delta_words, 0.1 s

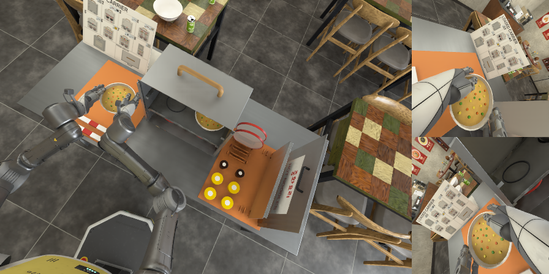R -258 857 472, -73 29 62, 66 55 52, 41, tips 30 105 101, 29 155 105, 5 168 107, -19 158 104. L -265 857 472, 90 29 33, 44 -55 -71, 40, tips 30 -104 101, 29 -154 105, 5 -167 109, -19 -157 105. Base. Camera 1077, 16 93 33, 99 -17 0

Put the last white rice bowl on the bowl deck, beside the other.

R right 1 up 10 near 56 ccw 4 tipleft 1 close 3t500500500i499500500m500499500r500499501 L right 13 up 10 near 58 ccw 2 tipright 1 close 1t500500500m500504504r502506506
